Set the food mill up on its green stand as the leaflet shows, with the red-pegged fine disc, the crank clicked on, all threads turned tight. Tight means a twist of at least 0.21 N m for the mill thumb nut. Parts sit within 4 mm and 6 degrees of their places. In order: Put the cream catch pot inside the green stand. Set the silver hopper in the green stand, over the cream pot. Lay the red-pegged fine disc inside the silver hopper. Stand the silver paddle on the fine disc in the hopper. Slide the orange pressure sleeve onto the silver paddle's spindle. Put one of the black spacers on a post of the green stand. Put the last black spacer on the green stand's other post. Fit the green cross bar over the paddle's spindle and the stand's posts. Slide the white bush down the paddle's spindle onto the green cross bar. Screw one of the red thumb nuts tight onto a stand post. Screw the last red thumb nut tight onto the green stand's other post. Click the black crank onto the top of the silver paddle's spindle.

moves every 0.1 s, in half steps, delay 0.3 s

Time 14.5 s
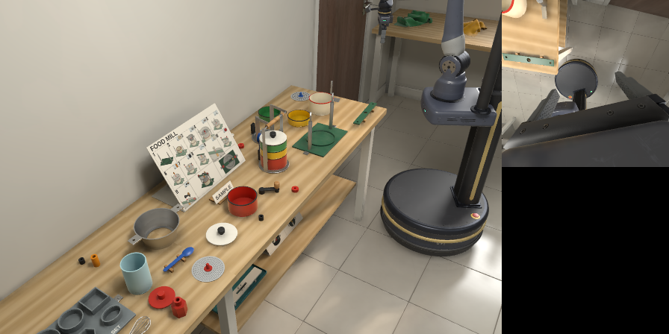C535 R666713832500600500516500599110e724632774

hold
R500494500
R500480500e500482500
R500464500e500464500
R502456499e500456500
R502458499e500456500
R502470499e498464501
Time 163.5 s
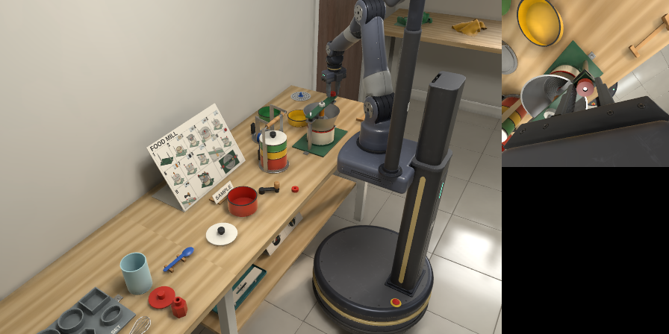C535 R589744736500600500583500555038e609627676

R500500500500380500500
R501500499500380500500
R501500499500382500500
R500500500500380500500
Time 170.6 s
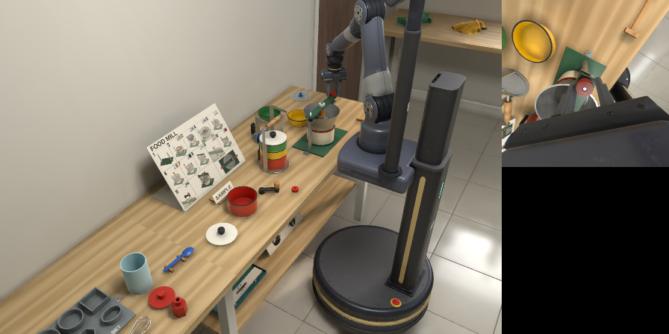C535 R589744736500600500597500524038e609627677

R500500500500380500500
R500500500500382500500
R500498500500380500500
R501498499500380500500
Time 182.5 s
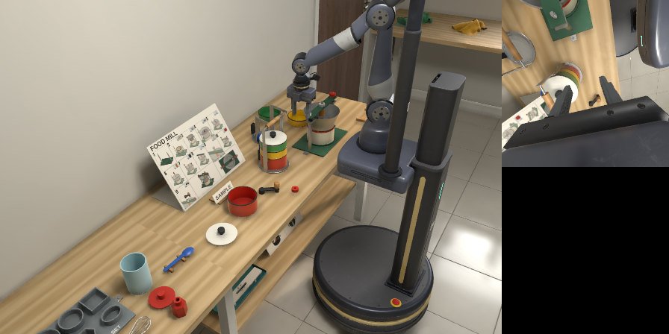C535 R542728658500600501586500449054e610620644

R482526388499424499500
R483548398499428499500
R484578419497438500500
R487602443497452500500
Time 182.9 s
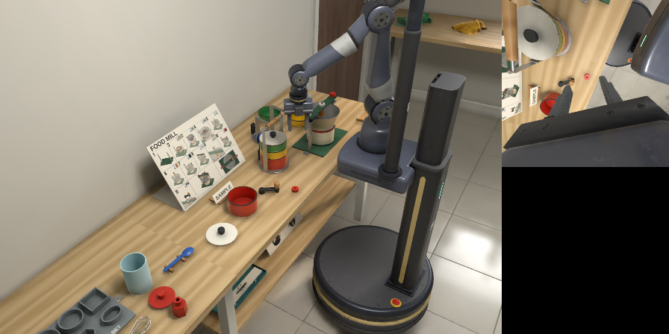C535 R537729632500600501600500506054e607620640

R494616470499468501500
R499618490499480501500
R501622499499484501500
R501616501499488501500
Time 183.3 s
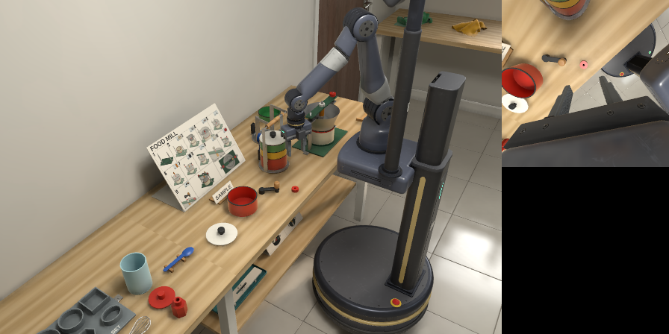C535 R534747616501600501589499546054e591624632

R501598501499490501500
R500570503500494500500
R501536501500496500500
hold
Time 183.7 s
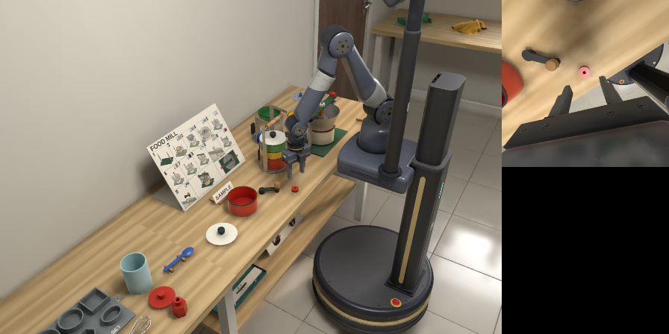C535 R534771615500600500583500556054e571636626

hold
R501498501
hold
hold
hold
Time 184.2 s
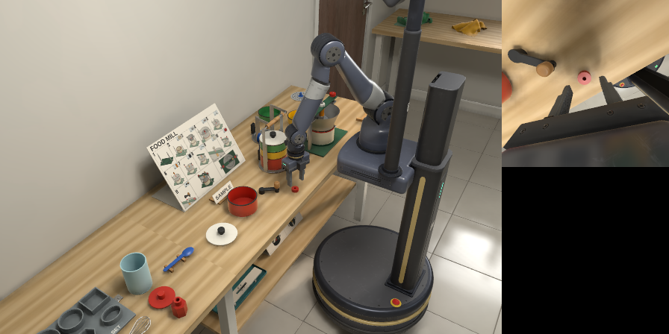C535 R534780615500600500581500559054e563642624

R501498504
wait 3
R499526499
R497550497
R499550499
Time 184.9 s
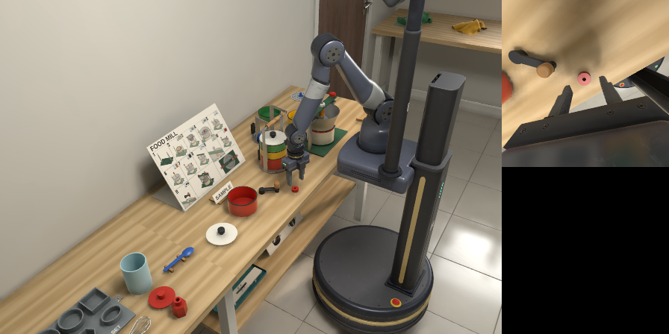C535 R534780616500600500581500559054e563642624

R501536501
R501520501
hold
hold
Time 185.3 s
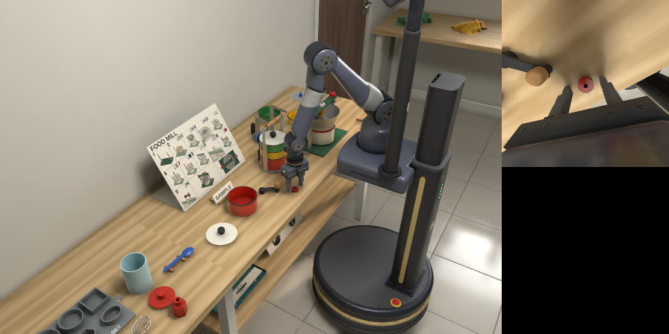C535 R533790615500600500581500559054e557648622

hold
R501498501499500501460
R501498501499500501460
R503498500500502500460
R503500500500500500460
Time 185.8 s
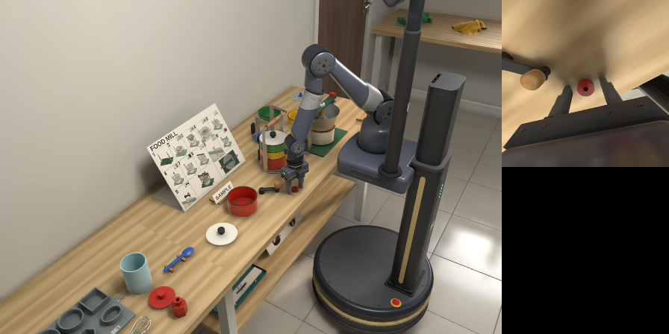C535 R533791615500600500581500558054e555650621

R501500501500500500500
hold
R501496501
R501492501
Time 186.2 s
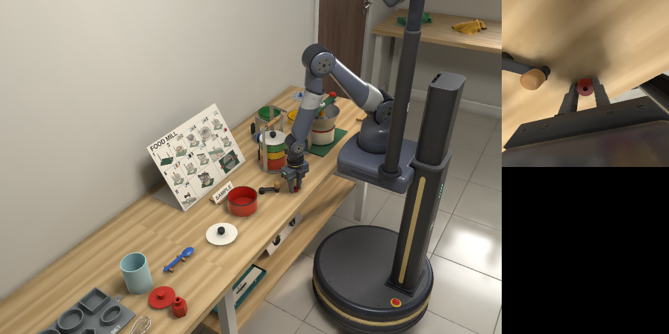C535 R533791615500600500581500558030e555650621

R504476504500496500500
R504452507500492500500
R508436526500472500500
R517434553500442500500
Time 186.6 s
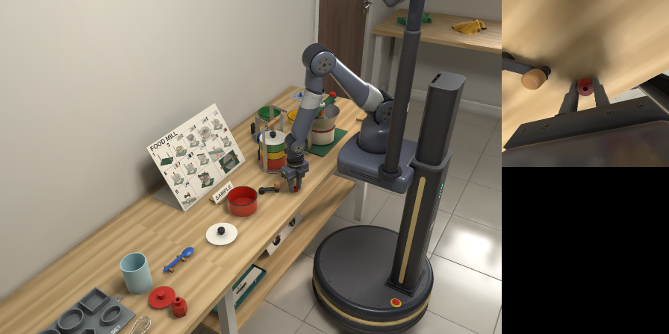C535 R533791615500600500581500558029e555650622

R525440570500422500500
R525442576501416499500
R525442576501414499500
R525440576501414499500
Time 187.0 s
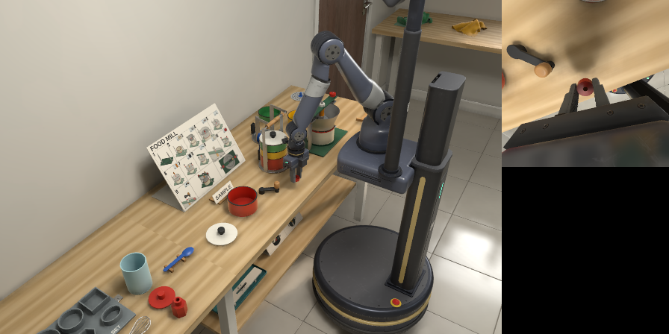C535 R535778621500600500565500576029e564640628

R526440577500412500500
R525442576501414501500
R526440577503412500500
R525440576501414499500
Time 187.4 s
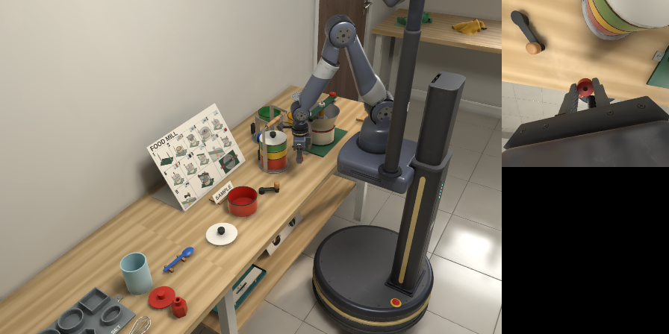C535 R540765638500600500506500600029e578630639

R522440576501414499500
R522440576501414501500
R523440577501412501500
R523440577501412499500
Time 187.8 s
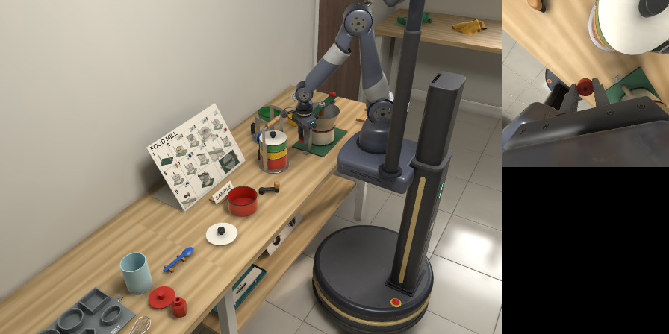C535 R545754652500600500452500588029e593623646

R522440576501412499500
R522440576500414500500
R522442576501416501500
R523442577503414500500
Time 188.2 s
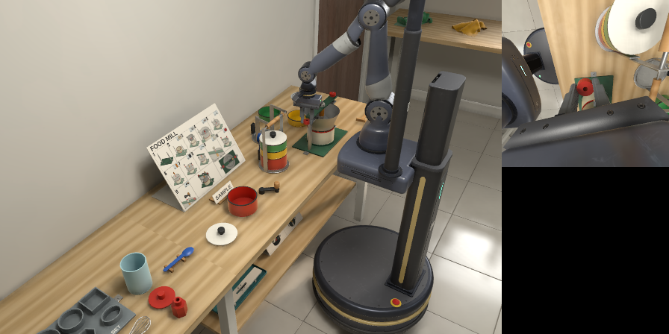C535 R551739671499600499406500533029e607620647

R520468561501430499500
R510514534500458500500
R504534516500480500500
R503522506
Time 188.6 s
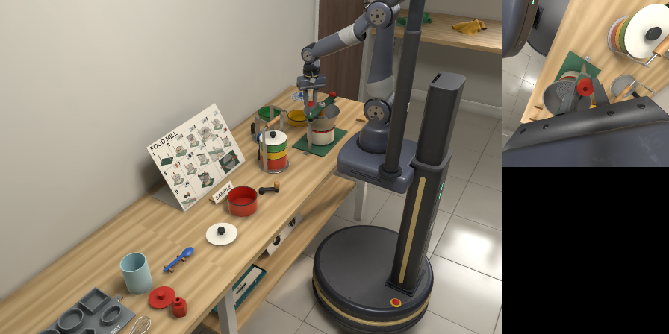C535 R556726687499600499405499469029e613619646

hold
hold
hold
hold
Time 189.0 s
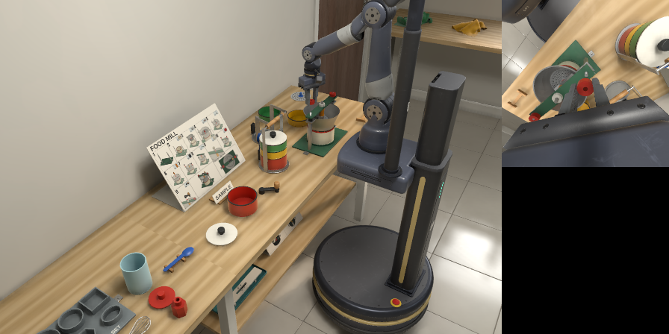C535 R557729692500600499413499451029e610620650

R497512500
R497524500
R499534501
R500538500
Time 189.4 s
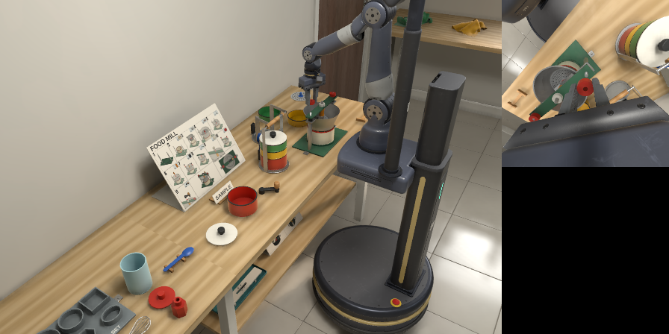C535 R557730692499600499413499451029e611620649

R502532496
R503520494
R503512497
R501510499
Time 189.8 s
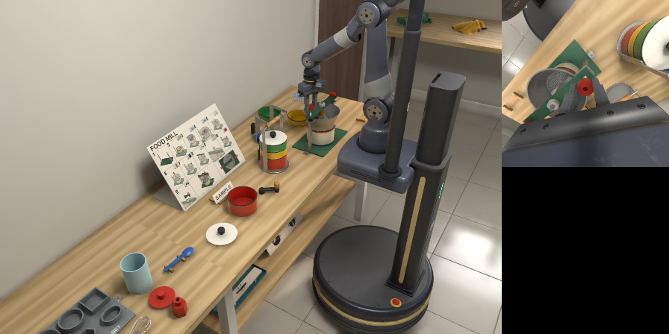C535 R557738692500600499413499451029e606621653

hold
R501500501
hold
hold
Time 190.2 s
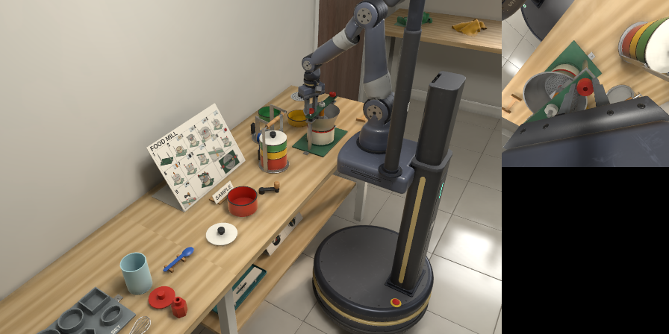C535 R557741692499600499413499451029e604621654

R500510500500482500500
R500520500500476500500
R501514501500526500500
R501504501500586500500
R501504501500616500500
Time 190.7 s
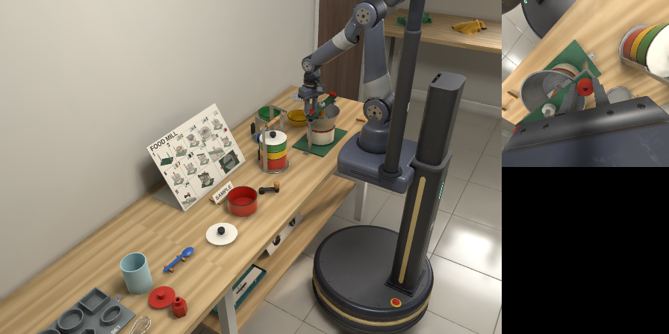C535 R557741692499600499415499447029e604622655

R501504501500620500500
R501504501500620500500
R501504501500620500500
R501504501499622499500
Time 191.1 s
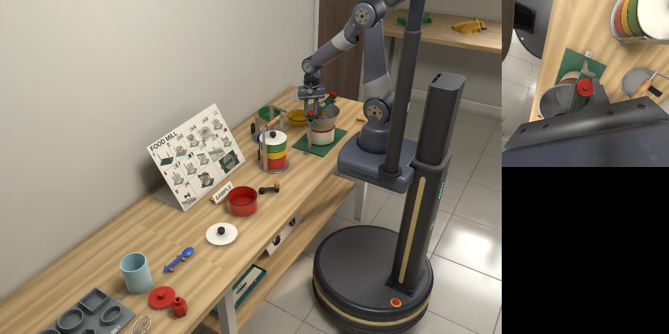C535 R557743692499600499400499503029e603622655

R501504501499622499500
R501504501499620499500
R501504501499620499500
R501504501499622499500
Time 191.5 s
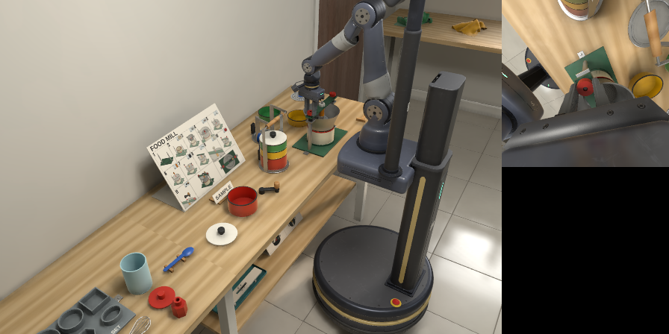C535 R557743692499600500432500573029e603622655

R501504501497620500500
R501504501497622500500
R501504501497620500500
R503504500497620500500
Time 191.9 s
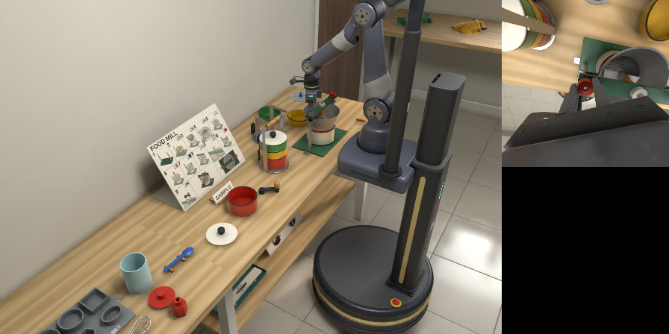C535 R557743692499600500526500597029e603622655

R503502500497622500500
R503502500497620500500
R501502501497618500500
R501502501499620501500
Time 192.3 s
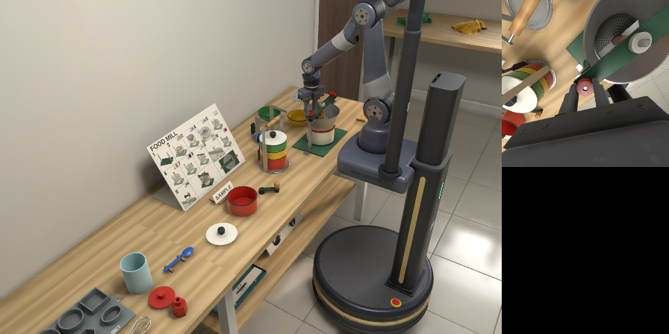C535 R557743692500600500592500539029e603622655

R501502501500622500500
R501502501500622500500
R501502501500622500500
R501502501500622500500
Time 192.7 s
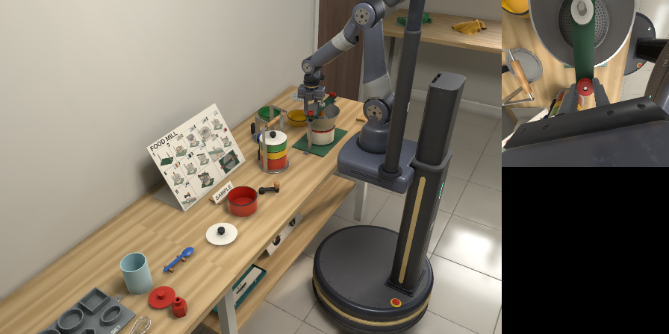C535 R557743692500600500588500453029e603622656

R501502501500620500500
R501502501499622501500
R501502501499612501500
R501502501499572499500
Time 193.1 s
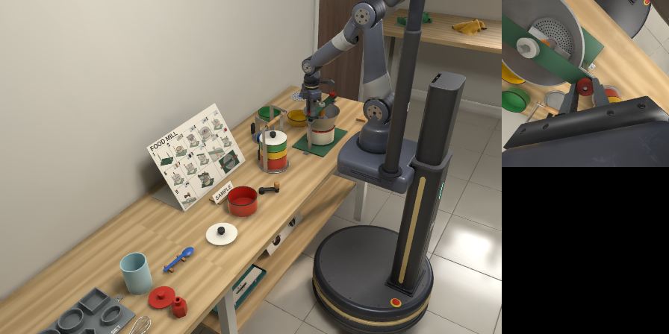C535 R557743692499600500519500402029e603622655

R501502501499526499500
hold
hold
R501502501499500501510
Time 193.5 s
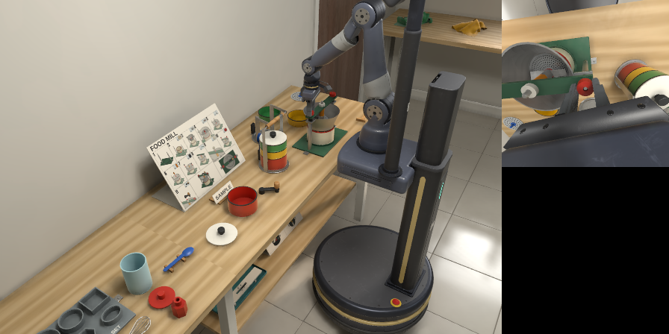C535 R557743692500600500456500410029e603622655

hold
hold
hold
R500498500500494500500
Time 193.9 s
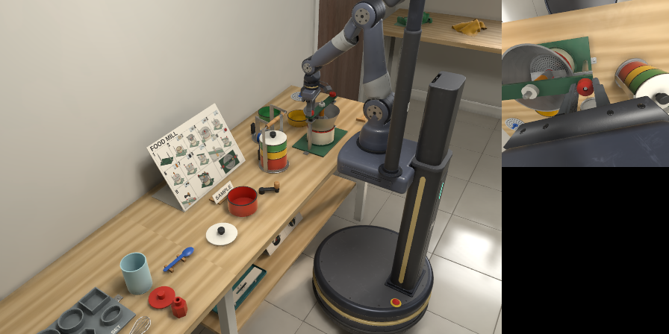C535 R557743692499600500455500411034e603622655

R500500500500454500500
R500500500500412500500
R500500500500394500500
R503500500501390501500
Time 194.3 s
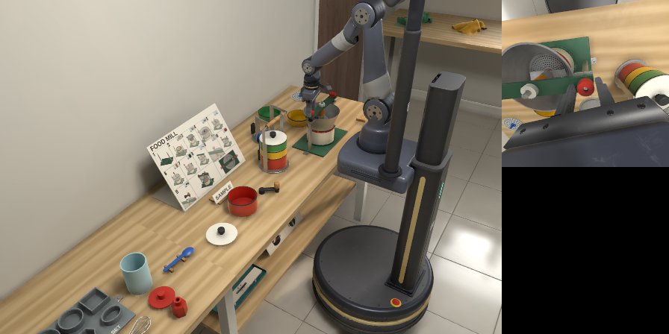C535 R557743692499600500461499408039e603622656

R503500500501390501500
R500498500500392500500
R500498500500388500500
R501500501500388500500
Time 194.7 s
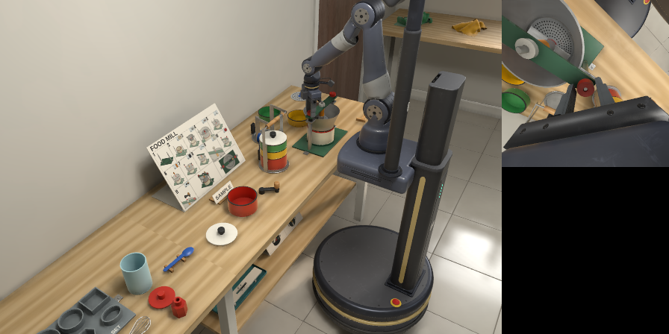C535 R557743692499600500538500408039e602622656

R503500500500390500500
R500500500500390500500
R500500500500390503500
R500500500500390503500
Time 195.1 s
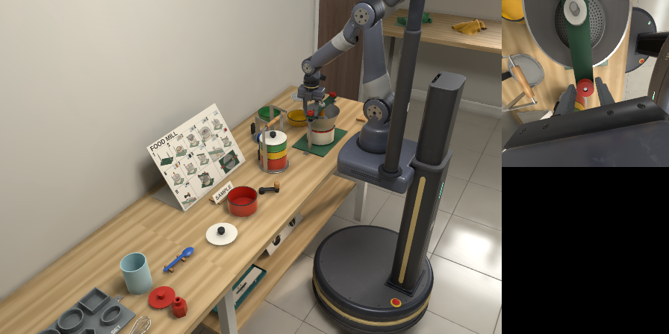C535 R557743692500600500594500467039e602622656

R503498500500388500500
R503498500501390499500
R501500501501388501500
R500500500501388501500
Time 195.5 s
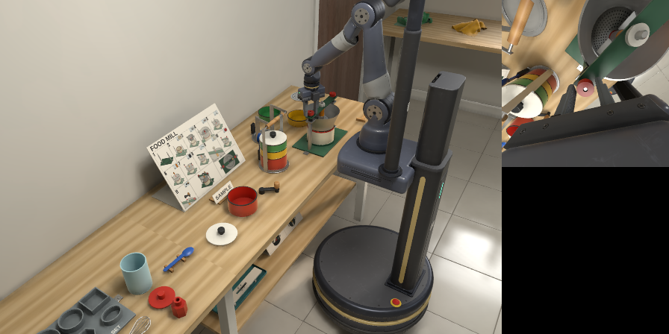C535 R557743692499600499588501547039e602622656

R500500500500390500500
R500500500500388500500
R501500501500390500500
R503498500501390501500
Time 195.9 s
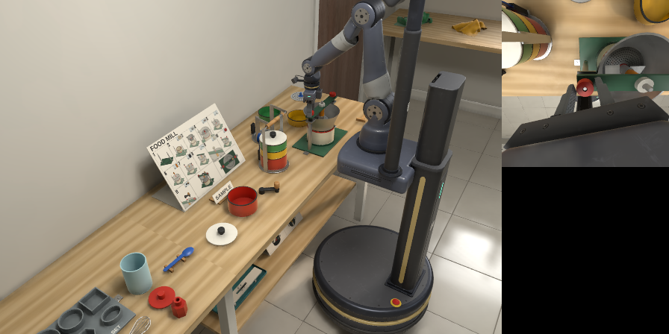C535 R557743692499600500524500597039e602622656

R503498500501392501500
R500500500501388501500
R500500500500390500500
R500500500500388500500
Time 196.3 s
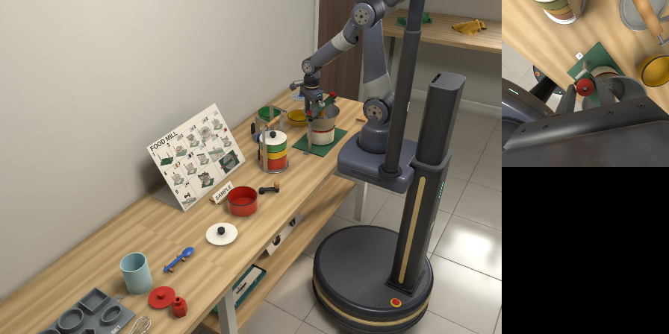C535 R557743692499600499443500582039e602622656

R501500501501390501500
R503500500501390501500
R503498500500392500500
R500498500500398500461
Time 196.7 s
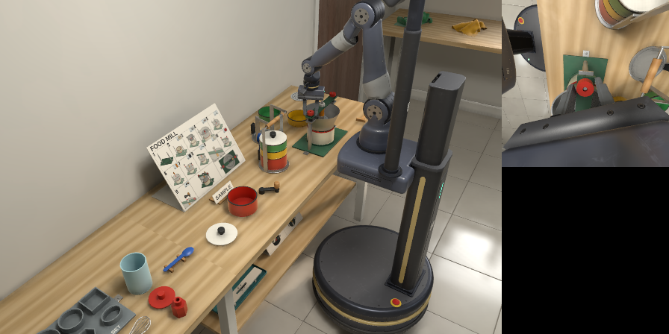C535 R557743692499600499401499513039e602622656

R500500500501434501500
R500500500501478501500
R503500500
hold
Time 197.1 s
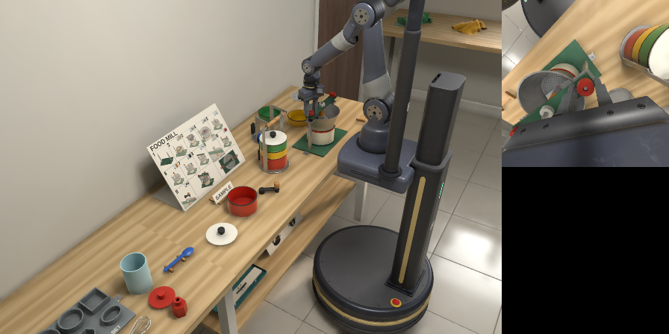C535 R557743692500600499419499441030e602622656

hold
R503498500500550500500
R503498500499600499500
R503496500499616499500
R503494500499618499500
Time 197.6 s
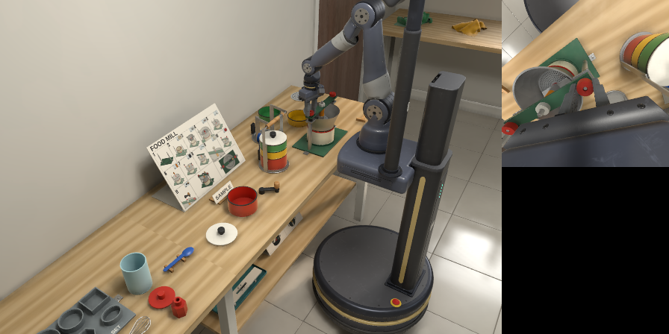C535 R557743692499600500419499442029e602622656

R501494499499620499500
R501494499499618499500
R500494500499620499500
R500494500497618500500
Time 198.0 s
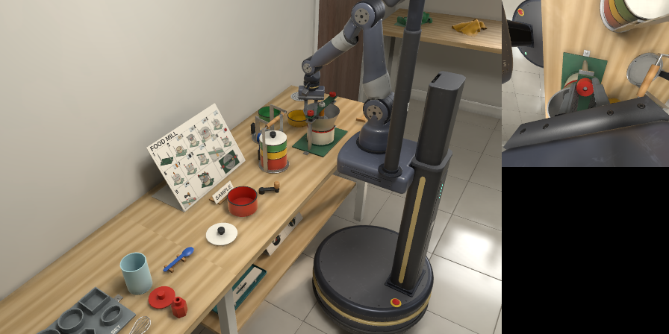C535 R557743692499600500403499525029e603622656

R500494500497620500500
R500494500497622500500
R500494500497620500500
R500494500499618499500
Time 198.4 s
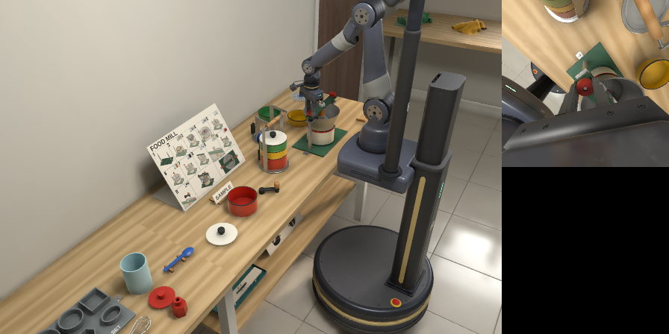C535 R557743692499600500459500591029e603622656

R501494501499618499500
R501494501499620501500
R501494501499620501500
R501494501499620501500
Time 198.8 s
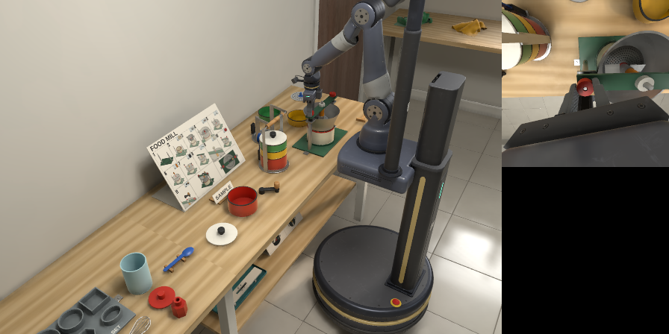C535 R557743692500600500546500589029e602622656

R501492501499620501500
R501492501499618501500
R501492501499618501500
R501492501500618500500
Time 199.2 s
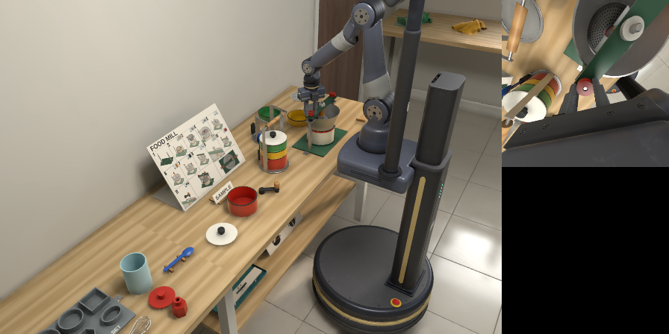C535 R557743692500600500598500518029e602622656

R501492501500620500500
R501492501500618500500
R501492501500618500500
R501492501499620499500
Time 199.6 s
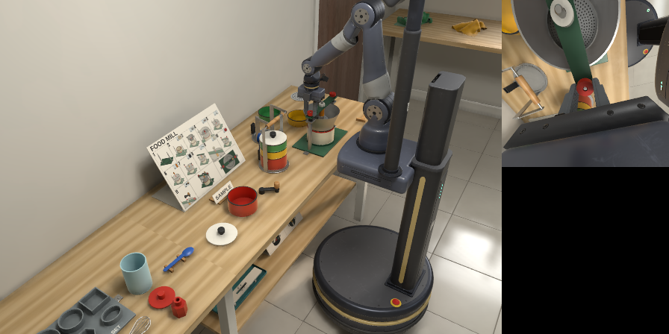C535 R557744692500600500583500444029e602622656

R503492500497620500500
R503492500499612501500
R503492500500570500500
R503492500500524500500
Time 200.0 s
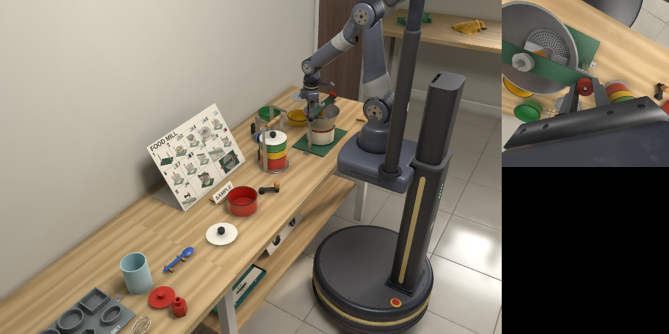C535 R557744692500600500496500400029e602622656

hold
hold
R503492500500500500510
hold
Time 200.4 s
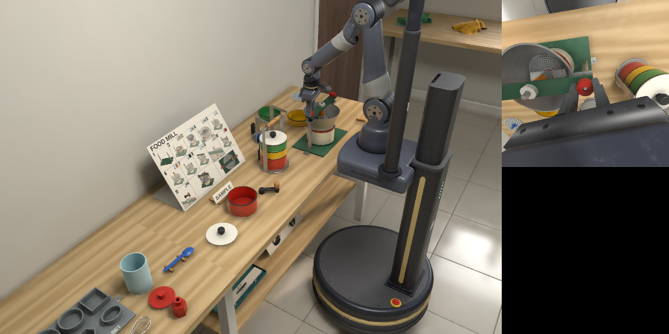C535 R557744692499600500456500410029e602622656

hold
hold
R500502500499474499500
R500506500500426500500
R503506500500392500500
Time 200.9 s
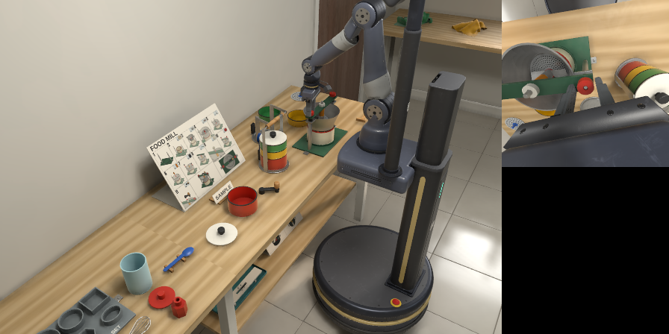C535 R557742692499600500455500410039e603622655

R503502500500382500500
R500498500500382500500
R500498500500380500500
R503500500500382503500
